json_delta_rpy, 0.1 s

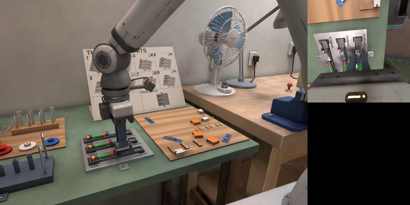R 388 338 893, 1 -5 -100, -100 -7 0, 16. Camera -95 420 1172, 89 -32 -33, -34 -94 0

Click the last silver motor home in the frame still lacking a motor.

{"arm": {"position": {"x": 0.0, "y": -0.8, "z": -3.4}, "grip": 0.00}}
